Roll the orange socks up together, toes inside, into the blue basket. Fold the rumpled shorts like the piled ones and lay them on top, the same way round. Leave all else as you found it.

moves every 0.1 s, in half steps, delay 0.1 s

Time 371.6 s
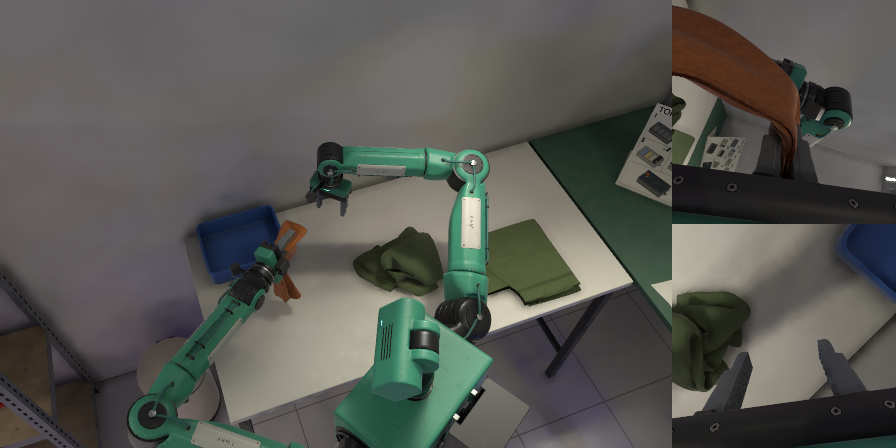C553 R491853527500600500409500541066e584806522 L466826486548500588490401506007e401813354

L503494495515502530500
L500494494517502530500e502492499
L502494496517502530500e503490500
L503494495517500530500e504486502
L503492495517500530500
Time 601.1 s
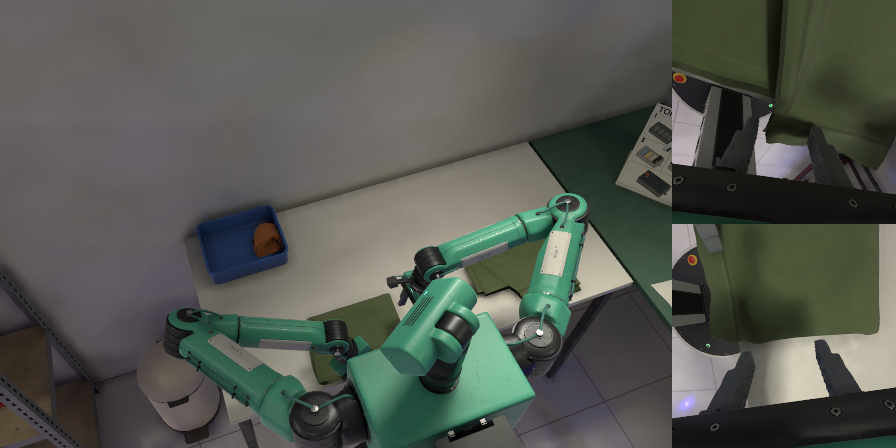C553 R545883457479597485460505591060e644810487 L515904419539592492573475564049e408823411

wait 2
R500498500 L499492498
R498496501 L495476494
R495496504 L489454491498496501500
R494496508501502502500 L481438490497490503500
R493496511 L475436492495484504500
R496496514 L469450500494476505500e472458466
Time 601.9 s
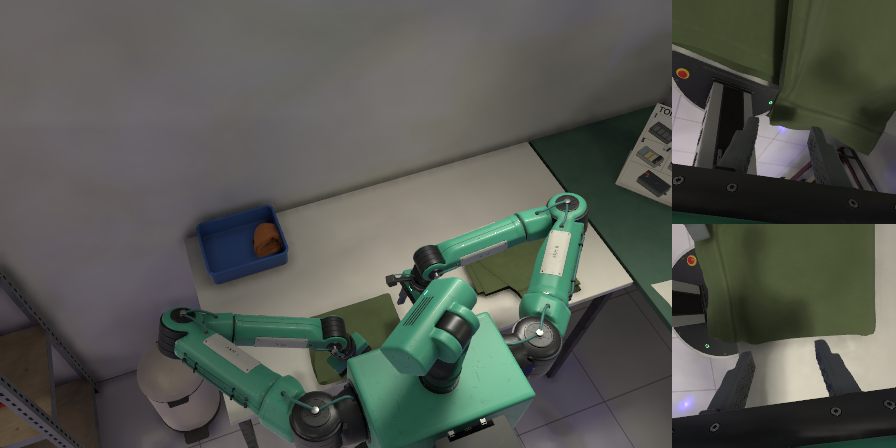C553 R544883458479597486460505592060e644810487 L512894418538592493570477567049e403816406

R496498514501502502500 L465464509494470505500e476464465
R498498513 L462474517492468506500
R498500513501502502500 L461478522494468508500
R499498514503502500500 L460482526494468508500
R499498514503502500500 L459486529494468508500
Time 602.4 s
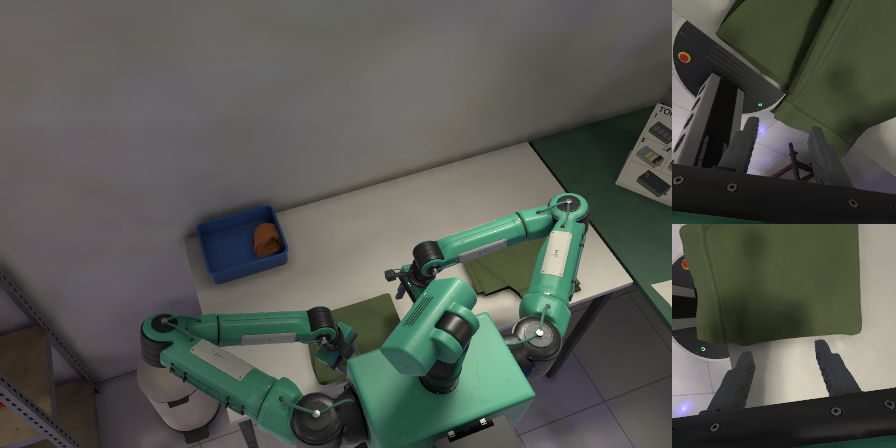C553 R543883462477597487462504592060e645810487 L503886422534594497550485585049e398809398

R497498515503502500500 L458488531494466508500
R497500515501502502500 L462490530492468506500
R498500513501502502500 L464494528494468505500
R499498514503502500500 L466496528495468504500
R497498515 L466496531497466503500
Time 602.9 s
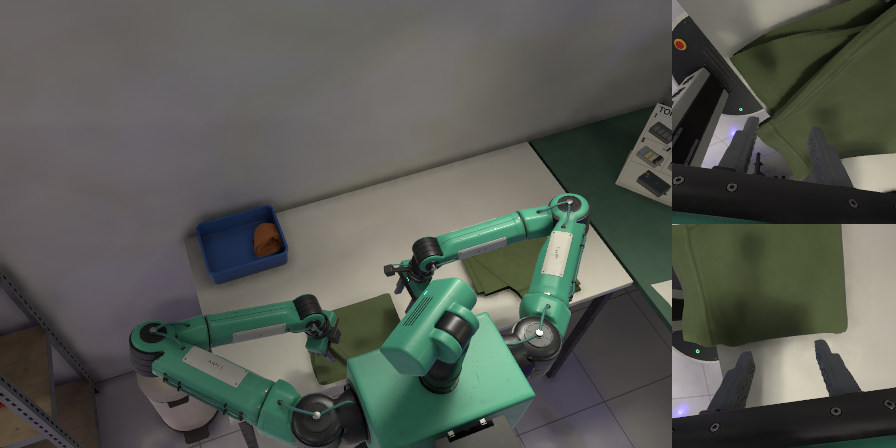C553 R543883466477597489463502593060e645810486 L492884430529596500524493597049e395807391

R496498517502502499500 L466494531497466503500e496490485
R495498515 L468494533495466504500
R497498515 L469496534495466504500
R497498515503502500500 L469498534496466501500
R496498517 L470496536496468501500
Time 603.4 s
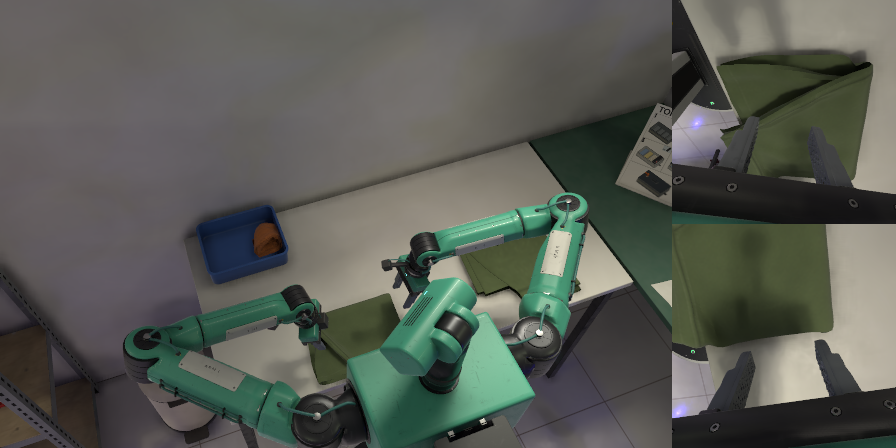C553 R542882471477597490464501593060e644810487 L483883439526596505493497600049e394805388

R495498515e493492504 L469496537497468503500
R496500514 L472498535497470503500
R498498513502502499500 L478498529497474503500
R499498508 L487498519498482501500
L495498510
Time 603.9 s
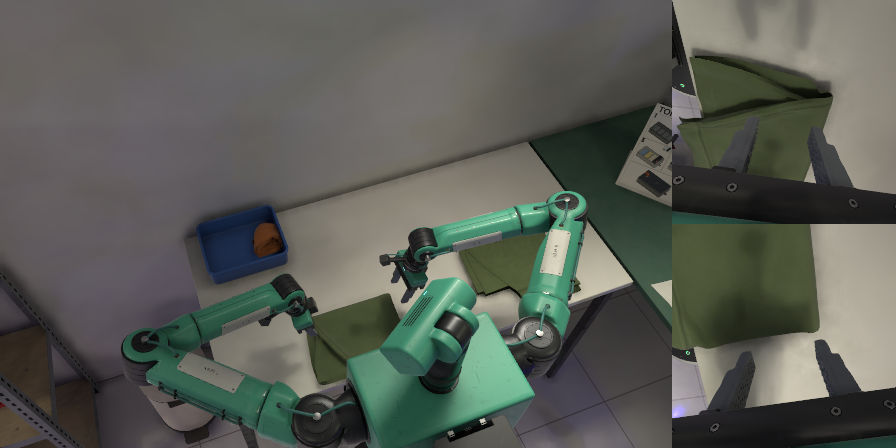C553 R541882475478597492466500594060e643809487 L476882448523597508467500594049e394805388

hold
hold
R493502501498498501494 L506502508497500500505
R481508503496498501500 L512508521496498498500
R468516506493496498500 L518516534495496497500e520502546
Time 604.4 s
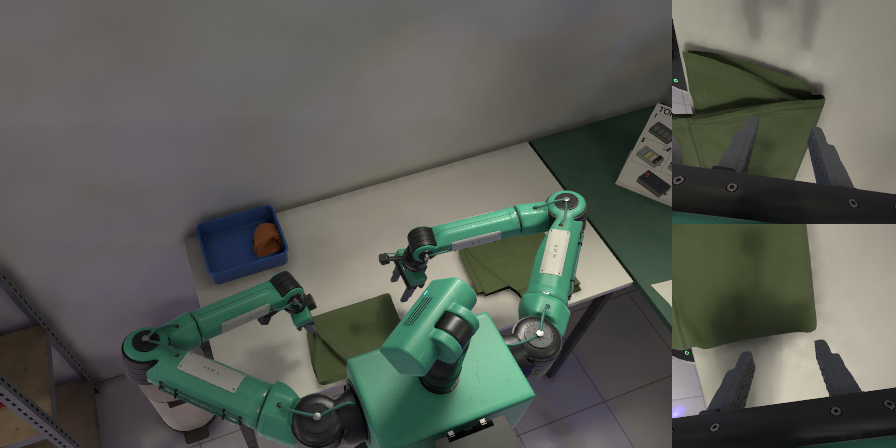C553 R539883476477597491465501594054e641809488 L476883450523597507465501594054e395805391

R461524507490494498500 L522524542492494496500e524510553
R461530507489494496500 L523530543490494495500e527520556
R465536506487494498500 L524536537489494493500e526526549
R473544502490494498500 L522542529490496495500
R479552500492496499500 L517550520493496495500
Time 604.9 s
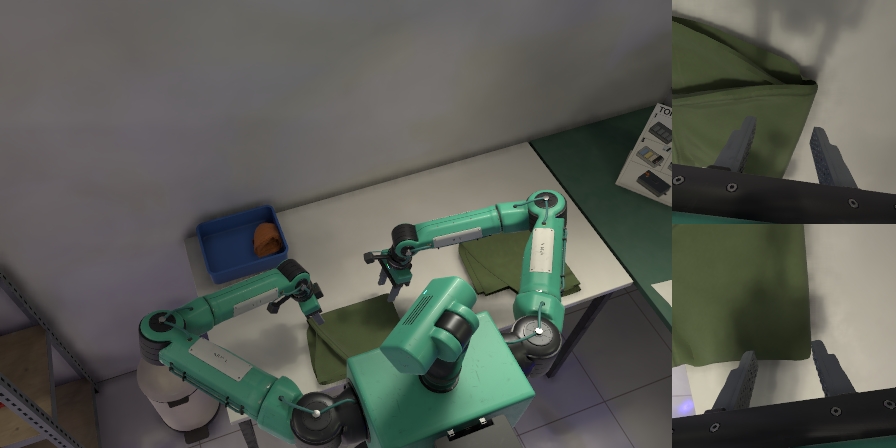C553 R530891478481596480461511591054e629815492 L482891461527596500461511591054e401810403

R485554497 L513554512
R490556498 L508556506499498498500
R496546498 L504546502
R499534498500500500500 L500534500
R500516500 L502516499
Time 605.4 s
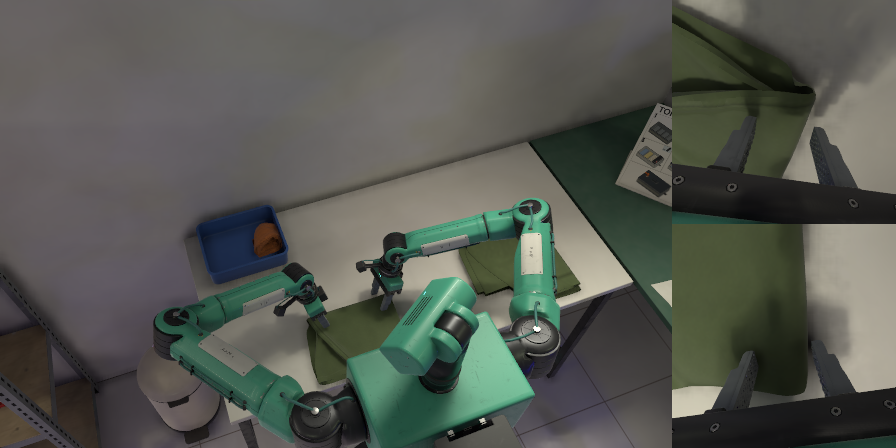C553 R527905478481596477459514590054e625823492 L484904464529596498460514590054e404818407

hold
L502498499
hold
hold
R502502499 L499502498
hold
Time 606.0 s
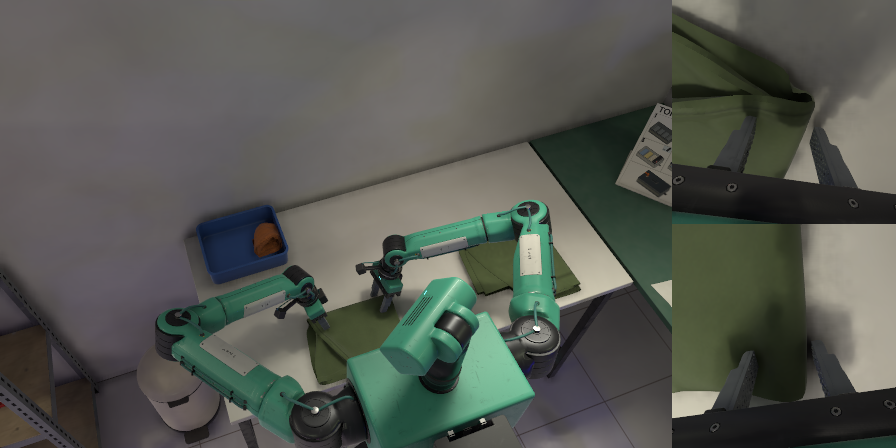C553 R527906478481596477460514590054e625823492 L484906464529596498460514590054e404818407

R500504497 L502504499
R500504497 L502504499
R502504499 L502504499
R502502499 L502504499
L502504499
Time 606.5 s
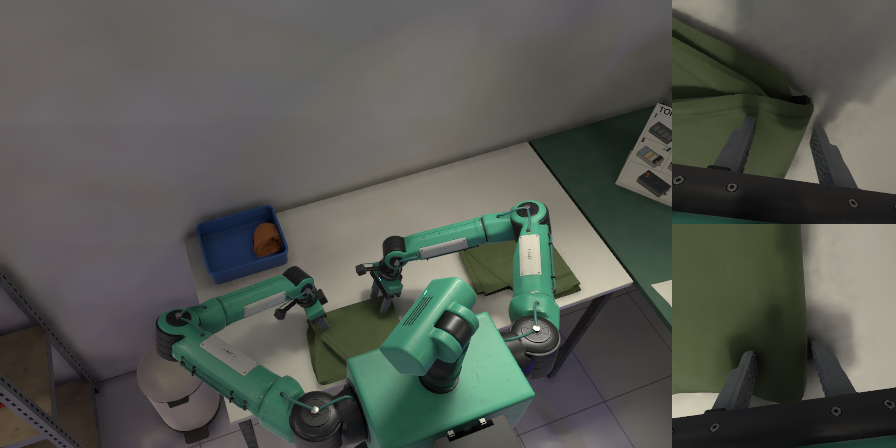C553 R527907478481596477460514590054e625824492 L484907464529596498460514590054e405819407

R500502497 L502504499
L500504497
R500502500 L500504497
R500502500 L502504499
hold
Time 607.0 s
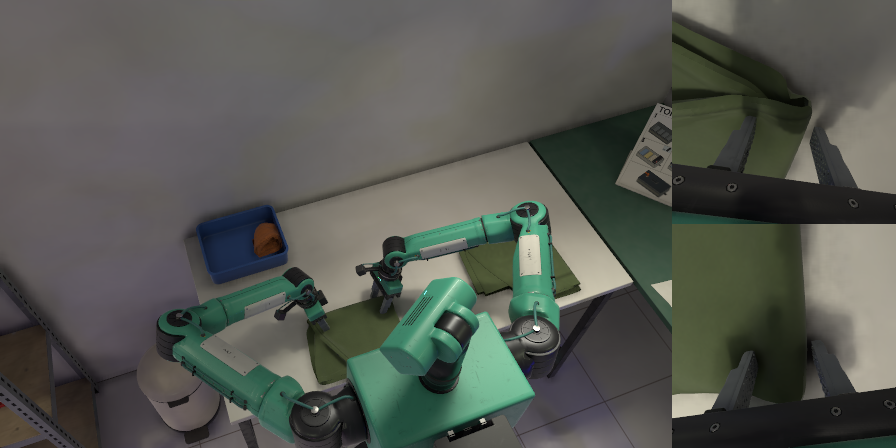C553 R527908478482596477460514590054e625824492 L484909464529596498460514590054e405819407

R502504499 L502504499
hold
hold
hold
R500502500500500500460 L502504499500500500460
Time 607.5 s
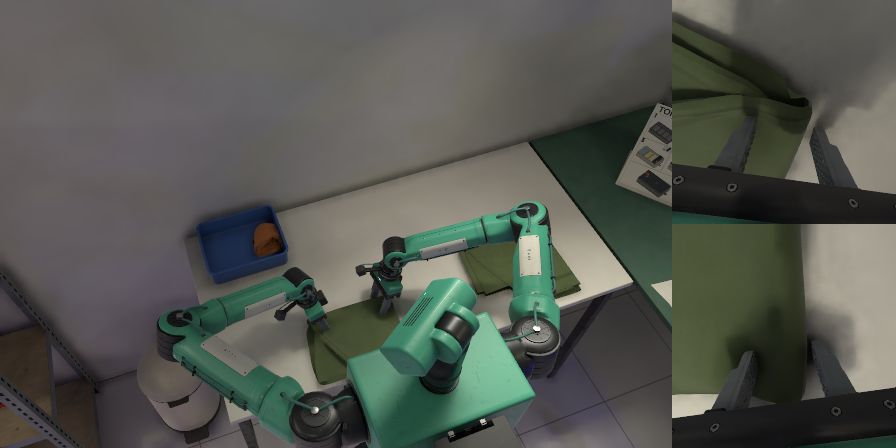C553 R527908478482596477460514590054e625825492 L484909464529596498460514590054e405820407

R500502497500500500460 L502504496500500500460
R502502496501500502490 L502502496500500500490
R505506493503500500490 L502504493500500500490
R505502490502500499490 L504506489500500500492
R507504489500500500490 L505504485500500500490
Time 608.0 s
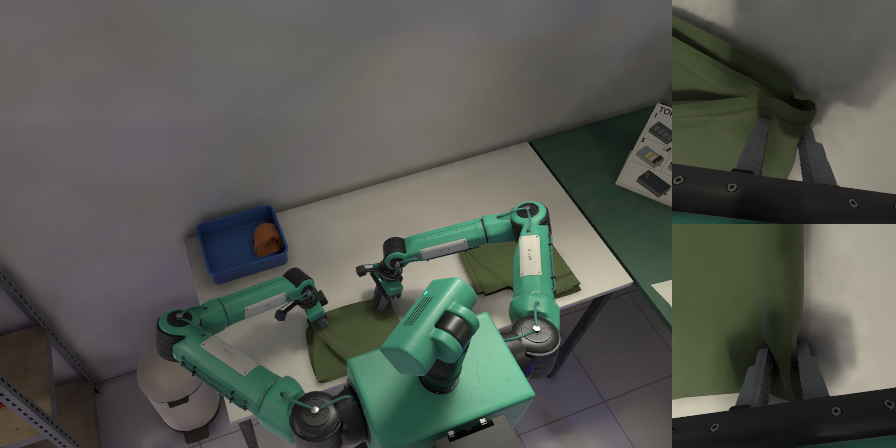C553 R527907477481596477460514591024e625824492 L485908463529596498460514590013e404819407

R505506488500500500490 L504506486500500500493
R507504489500500500490 L504504486498500501490
R508506488500498500491 L502504487500500503494
R507506486500500500492 L504504486498500501493
R508506485502500499493 L504506486500500500494
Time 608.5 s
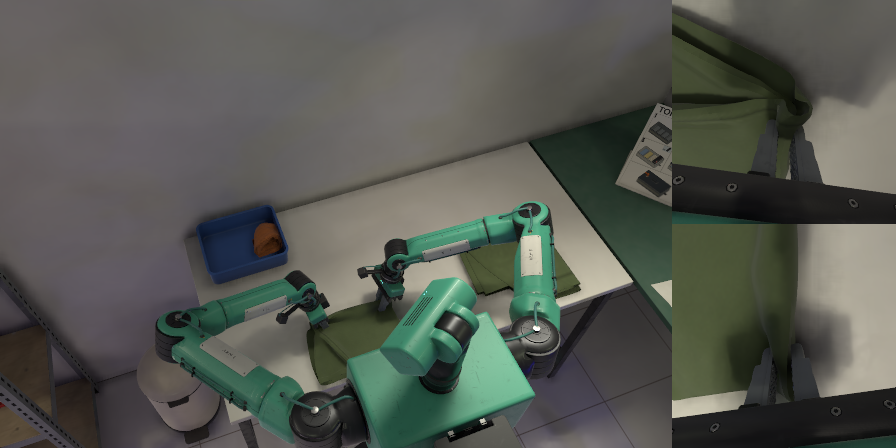C553 R528907475481595477459513590014e626824491 L486908461529596499459514590012e404819407

R508506488500500497493 L504506486
R507506489499500498494
R505506493499500498494 L501504492
R506506495499500498494
R505506496
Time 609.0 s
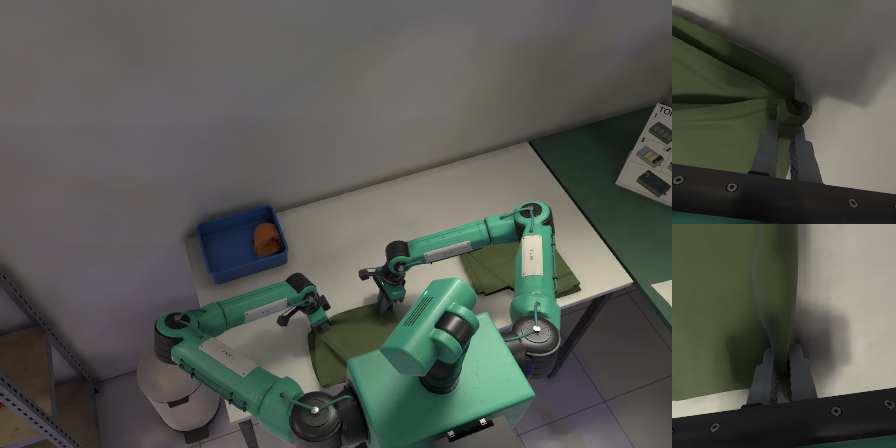C553 R529907473481595477460514591012e627824491 L486908459530596499460513590012e404820406

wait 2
R505494490502498499500 L502492490
R508480485 L504478483
R510462478500500497500 L507458478498500501500
R509448474500500497500 L509442474
R509438471 L511434473498502501500
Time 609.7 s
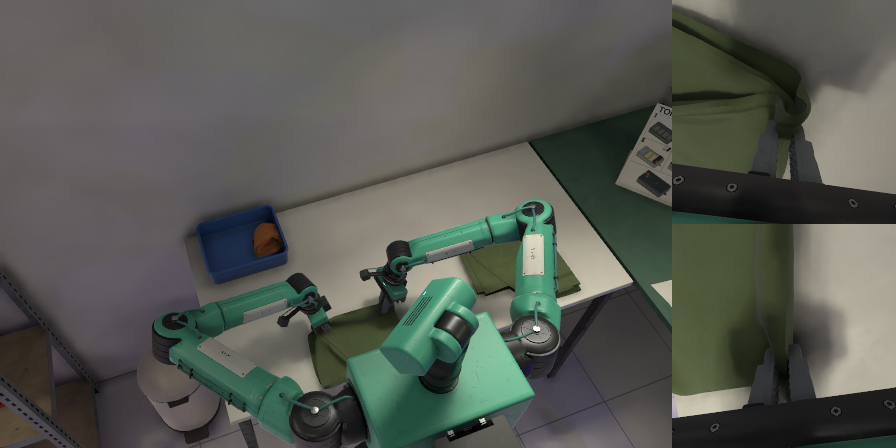C553 R530901470482596477460514590010e628821491 L487902456529596499459514590012e402816404

R511436473 L509436471
R511436473 L509436474498500501500
R509436471e506464500 L509436474e494464490
R509438471 L509438471e497464490
R511438473 L509438471e495468488
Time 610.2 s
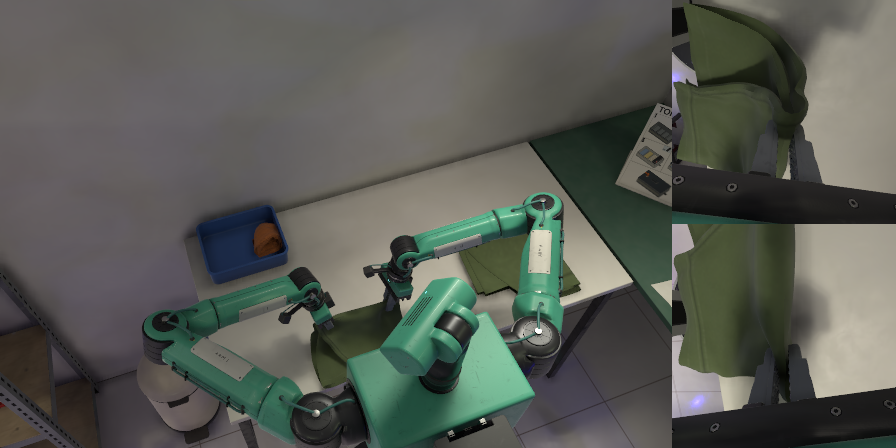C553 R532885463482596478459513590010e631812491 L490885450528596498460514590012e400807401

R512436474 L509436474e495472488
R511434475 L511434475e497470490
R509432479 L509434479e498466491
R511436482 L510436481e499468493
R514434486 L511432485
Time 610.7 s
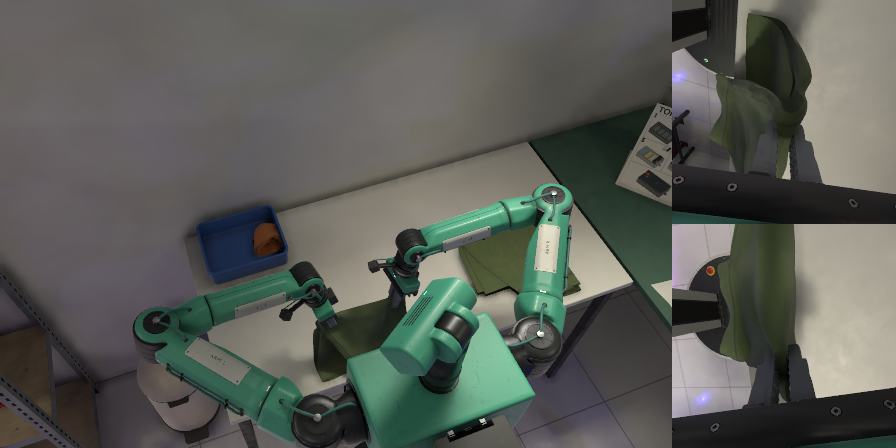C553 R534868457482596478459514590010e634803490 L492869444529596498460514590012e399798397

R515434487 L514432486
R517432489 L515434487
R518432490 L517434489
R518432490 L518434493
R518436493 L518436493e514462507
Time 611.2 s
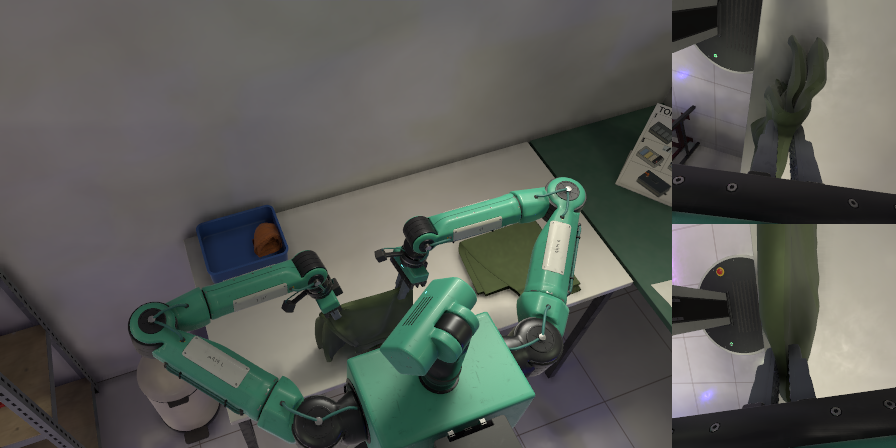C553 R538851455482596478459514590010e639795488 L496852441529596498460514590012e400790397

R515446496500500497500 L515446496
R512460498 L512460498
R506478498 L506478498
L502492499
hold
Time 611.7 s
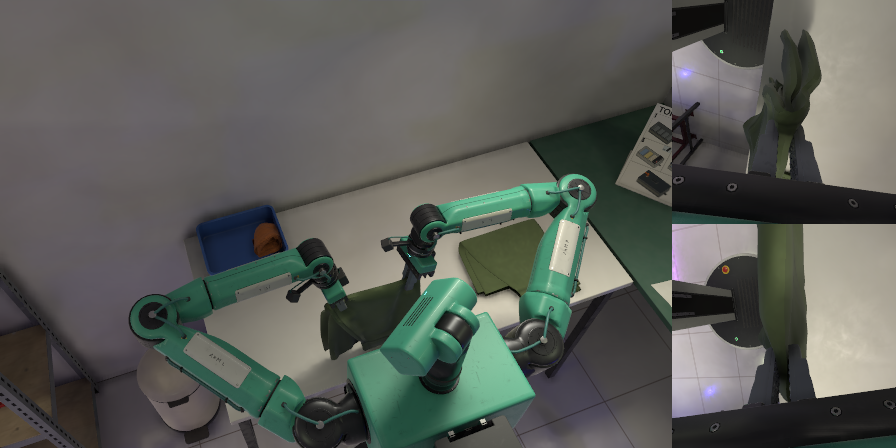C553 R541840455483596478459514590010e641791487 L499841440529596497460514590012e401785398

hold
hold
hold
R502498499
hold
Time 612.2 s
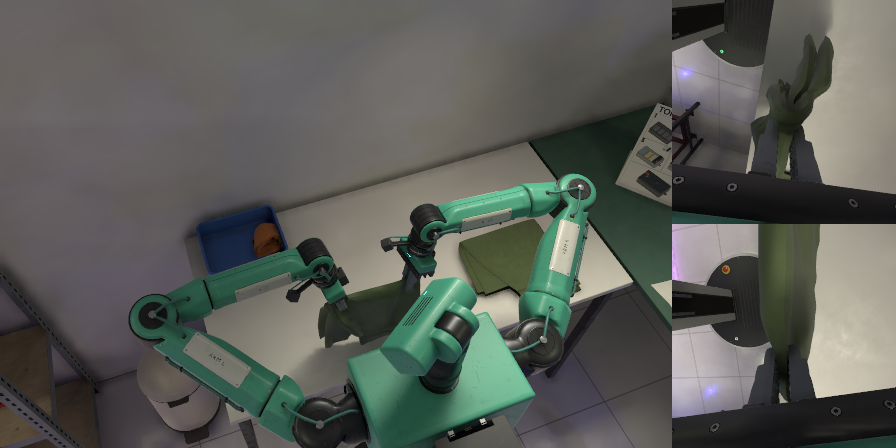C553 R541840454483596478459514590010e640791487 L499841441529596497460514590012e401785398

hold
hold
hold
hold
hold
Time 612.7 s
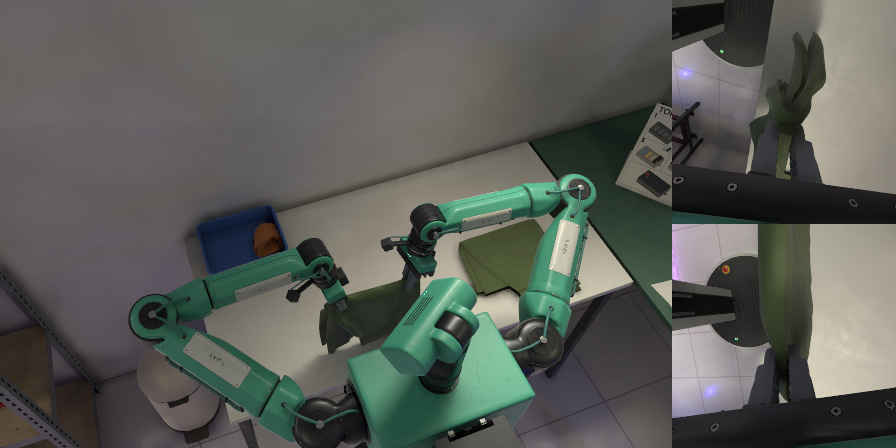C553 R541840455483596478459514590010e640791487 L499841441529596497460514590012e401785398

hold
hold
B499496500
B498487500
B497475500
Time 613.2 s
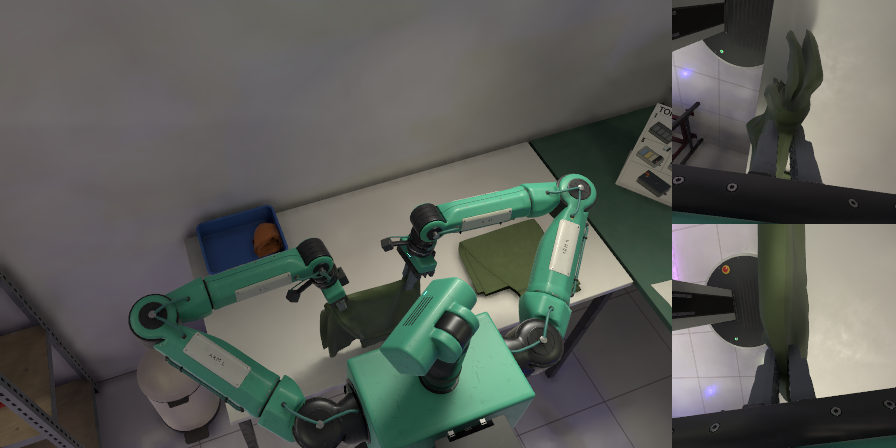C553 R541840455483596478460514590010e643791487 L499841441529596498460515590012e404785398

B496464499
B494454499
B493445499
B492438499
B491435499
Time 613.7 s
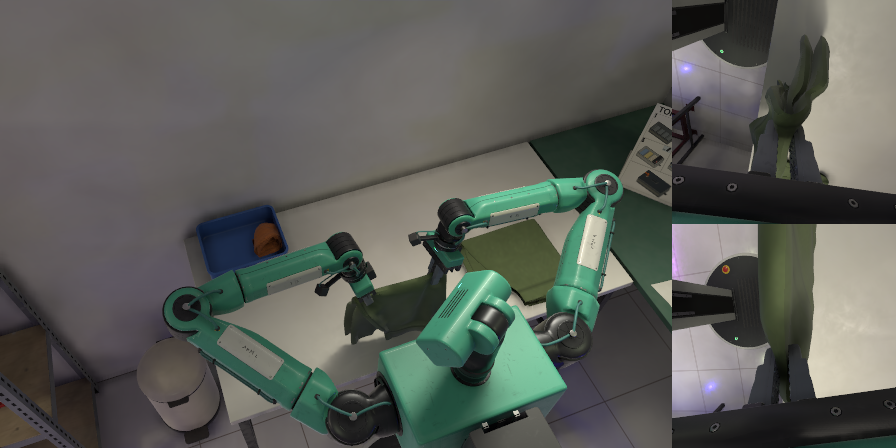C553 R561841459483596478460514590010e661791491 L519841445529596497460515590012e422785403

B491433499
B491433499
B492435498
B492440498
B493447499
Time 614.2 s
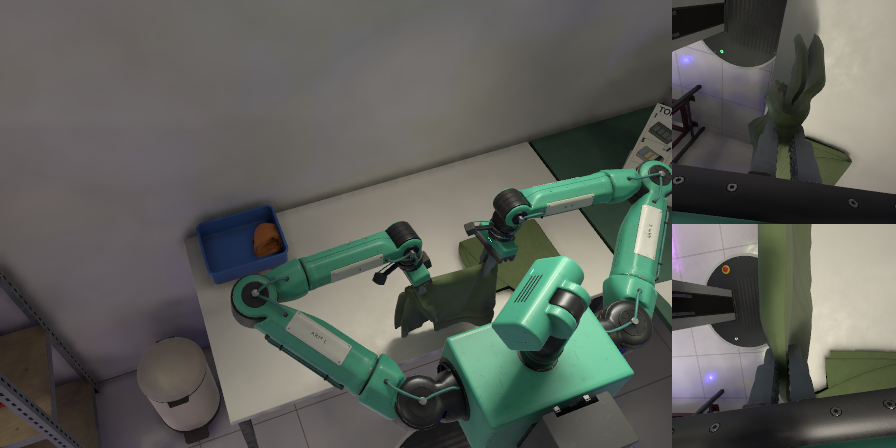C553 R596840467483596478460514591010e695791498 L553841453529596497460514591012e456785411

B494456499
L493498495500500500500 B495466499
B497477500
B499489500
hold
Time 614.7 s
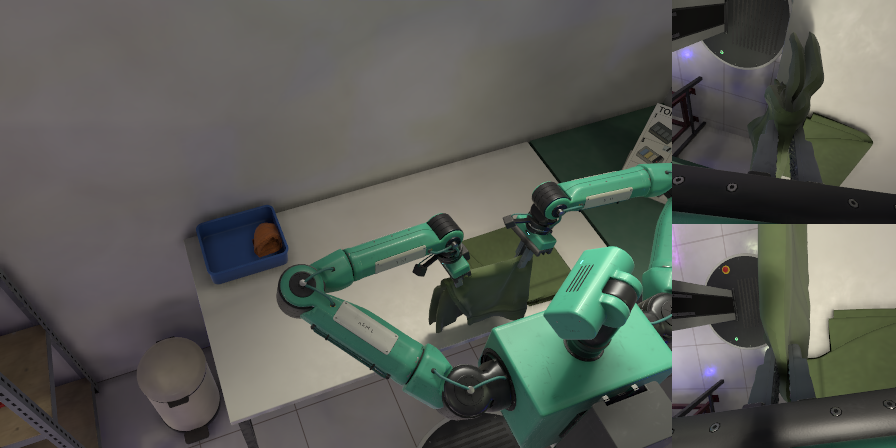C553 R618840472482596478460514591010e717791503 L575841458528596497461514591012e477785416

hold
hold
hold
hold
hold
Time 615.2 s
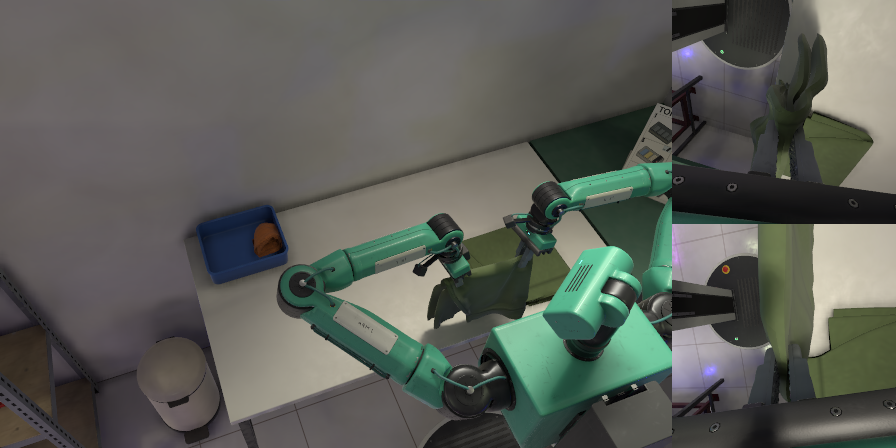C553 R617840472483596478460514591010e717791503 L575841458529596497461515591012e477785417

L500498497
hold
hold
hold
hold
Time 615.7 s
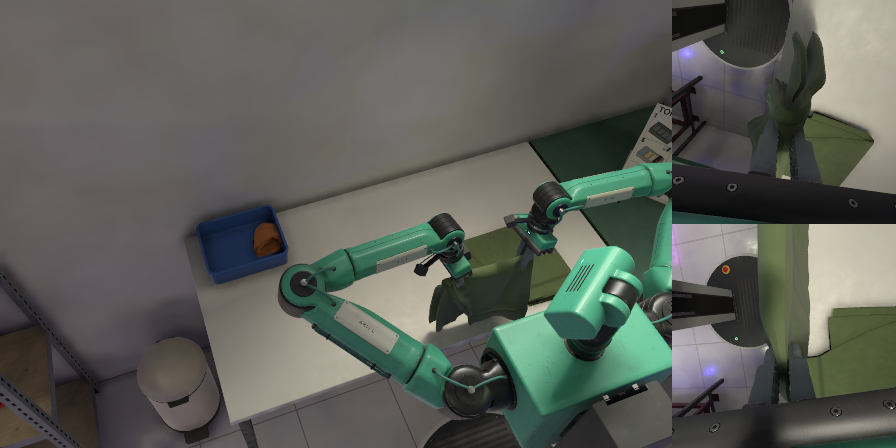C553 R617840472483596478460514591010e717791503 L575841458528596497461515591012e478785417

R511498501 L511498501
R525498505 L525500505
R542500509 L542500509
R552500511 L552500511
R556500513 L556498513
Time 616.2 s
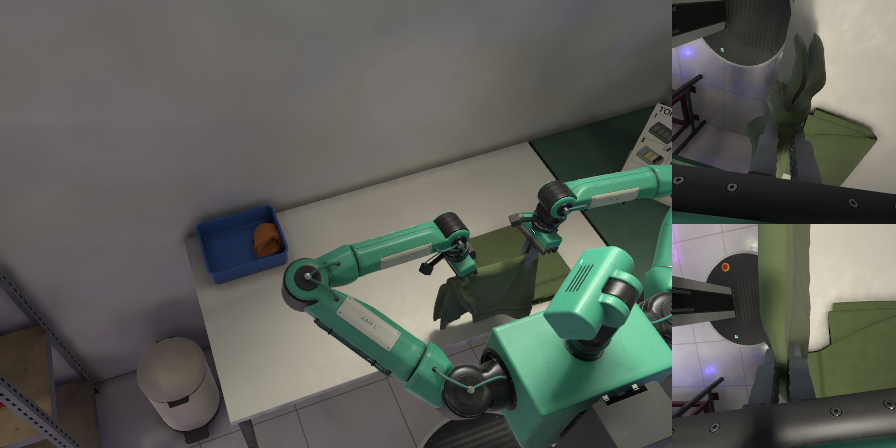C553 R623841473482596478460514591010e726793499 L581842460528596497461515591012e483784424

R556498513 L556498513
R553498513 L554500512e539488546
R553498513 L554500512
R553498513 L553500513502498499500
R553498513e554510462 L554500512
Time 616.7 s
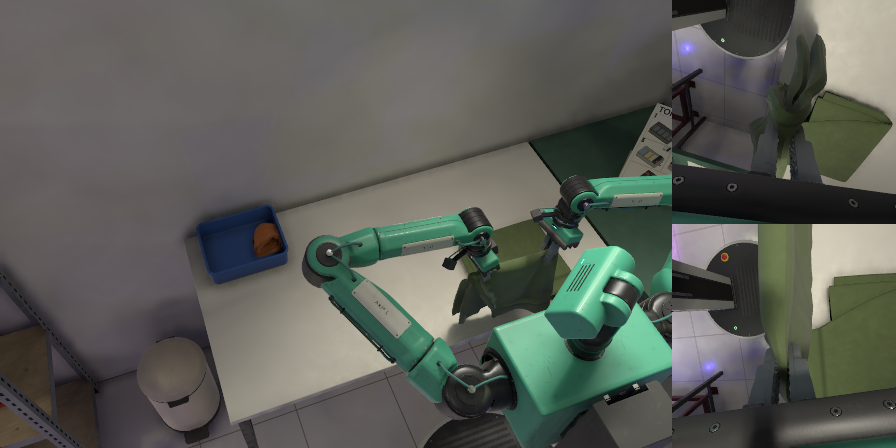C553 R638841477482596478460514591010e741797490 L595842464528596497461515591012e494781437

R553500513500498500500e550510460 L554500512
R553500513e549510459 L553498513
R553498513 L553498513
R553498513 L553498513
R553498513 L552500511
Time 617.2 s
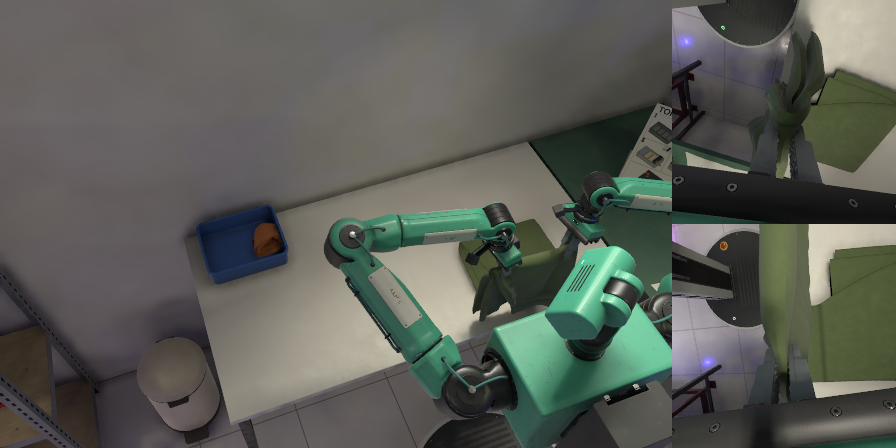C553 R652841482482596478460513590010e754800479 L610842468529596497460514591012e507779447

R553500513 L552500511
R551498514498500501500 L553500513
R551498514 L554500512e553492528
R553498513 L553500510
R552498511 L550498510503498500500
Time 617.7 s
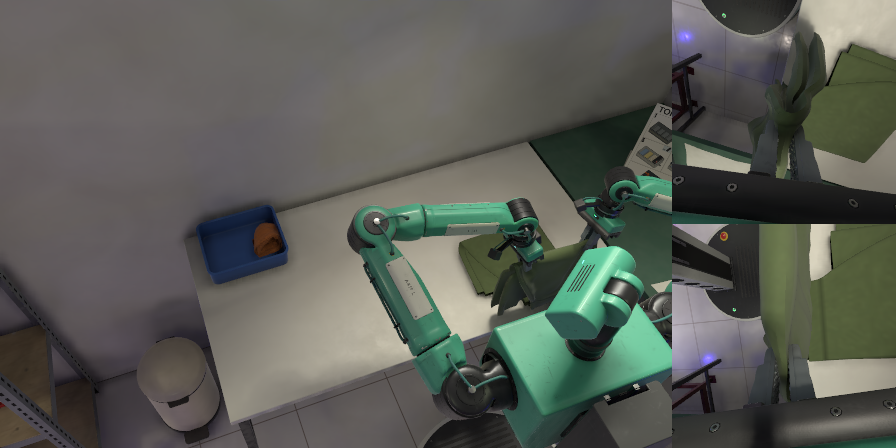C553 R666842486481596477460514590010e764804467 L624843472529596497460515590012e520778455

R542498509 L542498509
R528498505 L529498507
R514498501 L513498502
hold
L497498497
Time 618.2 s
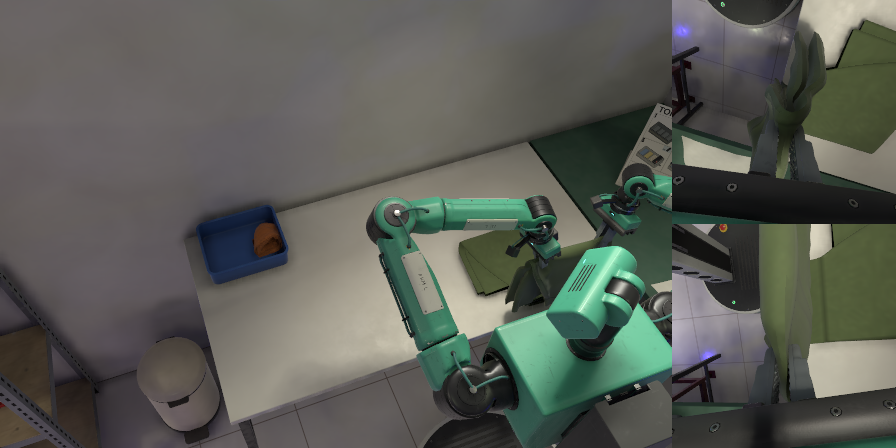C553 R675842488482596477460514590010e767805461 L633843474529596498459514590012e527778457

hold
hold
hold
hold
hold
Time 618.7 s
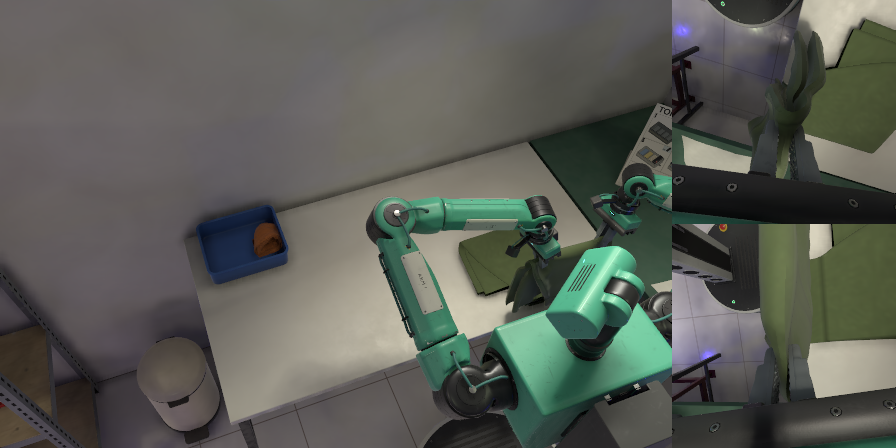C553 R675842488482596477460514590010e767805461 L633843474529596499459514590012e527778458

hold
hold
hold
hold
R497508500 L499508498
R497520503 L496520501
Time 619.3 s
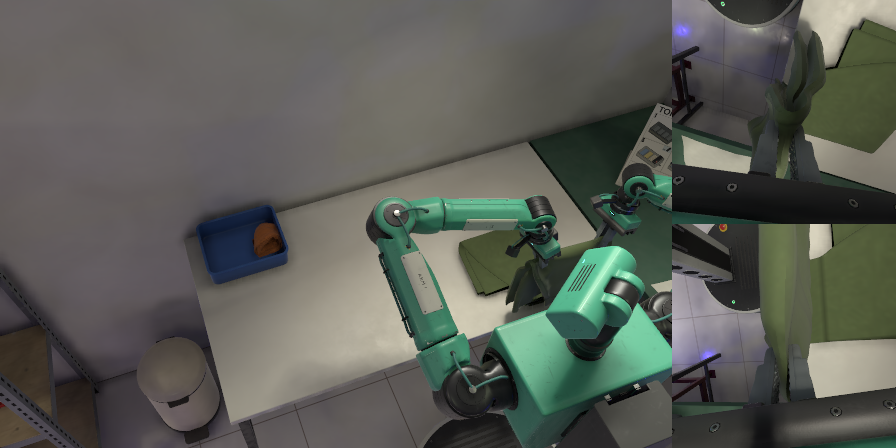C553 R675842488482596477460514590010e767805461 L633843474529596499459514590012e527778458

R494532508 L494534508499502498500
R490540513 L492542515
R487540522499500498500 L488542523499500498500
R486536530496500498500 L488536529497500497500
R484532534 L485532531496500498500
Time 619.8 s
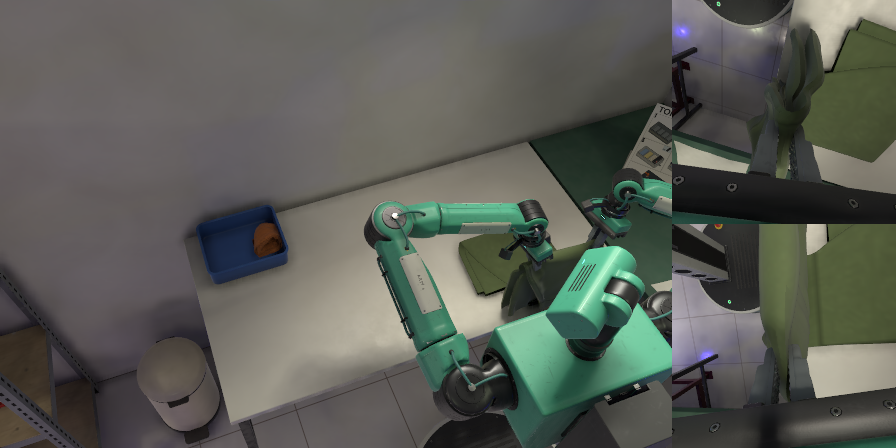C553 R673852492483596476460515590010e766806464 L631853479530595497460515590012e526784459

R484530534496500498500 L484530534496500498500
R486528533496500498500e477498532 L484530534496500498500
R484530534496500498500e477498532 L487530534497500497500
R486530536496500498500e473498533 L487532534497500497500
R486530536e472504535 L484532534496500498500
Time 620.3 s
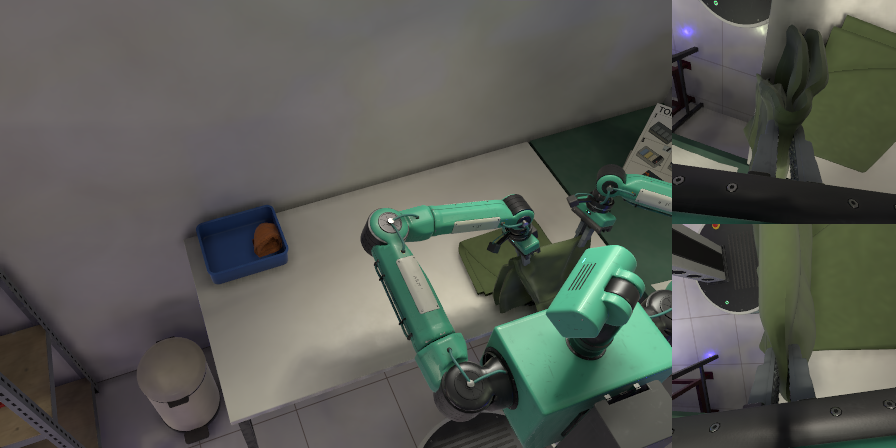C553 R669862503484594471460520589010e759807474 L627863489532595493461520590012e524794461

R486528536497500497500 L484530534496500498500
R484530534496500498500 L486530536496500498500
R484532534496500498500 L486532533496500498500
R484530534496500498500 L486530533496500498500
R484530534495500497500 L486530533496500498500
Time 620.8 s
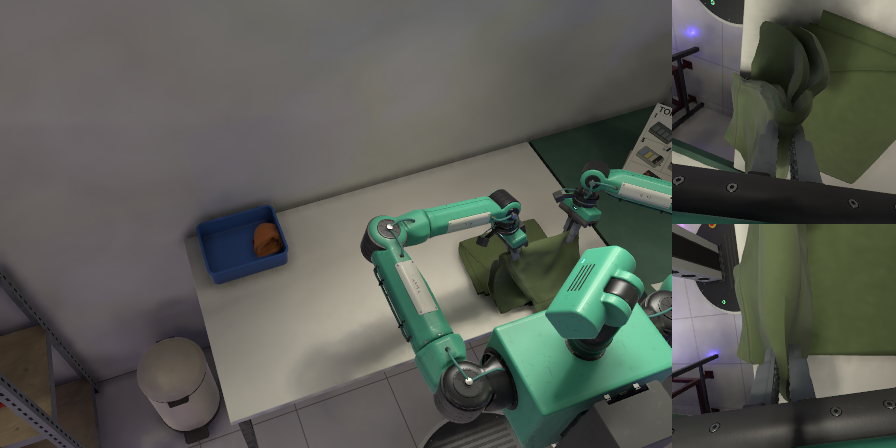C553 R666870512485594468460524589010e753808480 L624871498533594489461524589012e524801462

R484530534495500497500 L486530536495500497500
R486532533495500497500 L486532536495498497500
R486530533495500497500 L484532534495498497500
R486530533495500497500 L486530533495500497500
R484530534495500497500 L486530533495500497500
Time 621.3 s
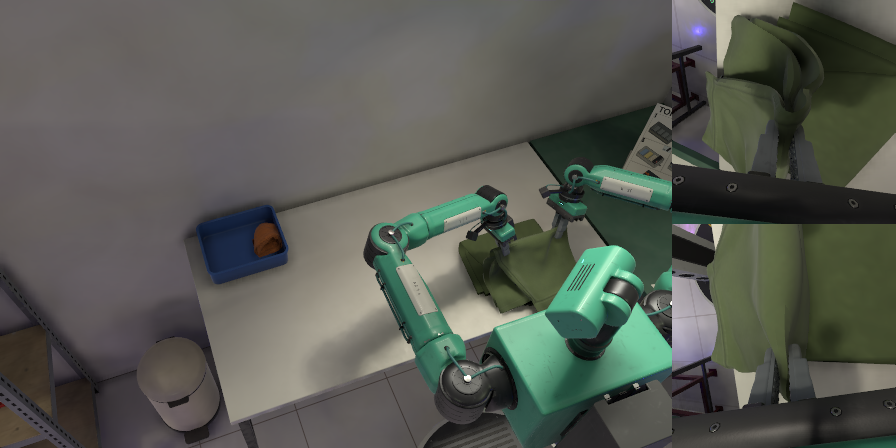C553 R662879522488592462461530587010e742812490 L620880509536592484461531587012e527812463

R484530534495500497500 L487530534496500498500
R484530534495500497500 L486530536496500498500
R484530534496500498500 L486530536495500497500
R484528537496500498500 L484530534495500497500
R486528536495500497500e452510527 L486528536495500497500
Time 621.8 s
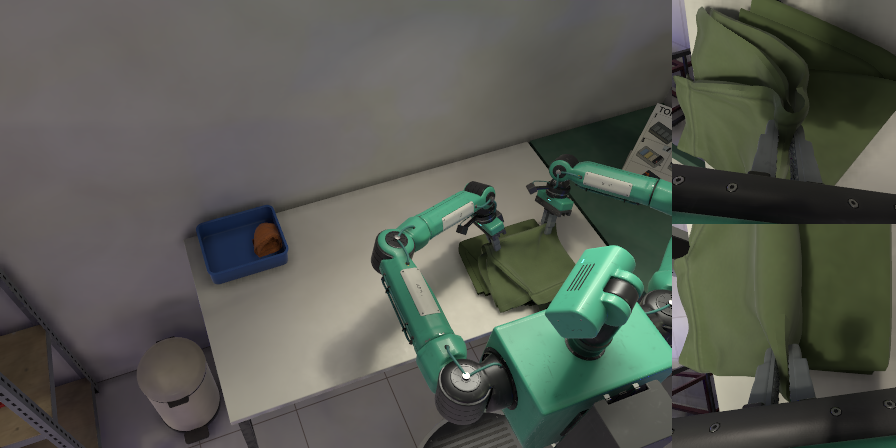C553 R658888532490590458461536585010e732816497 L616889518538590479462536585012e532820464

R484528537495500497500 L486528536495500497500e536524506
R484526537495500497500 L486528536495500497500
R484526534495500497500 L486526536496500498500
R488522529496500498500 L488522529496498498500
R490514519 L491516521
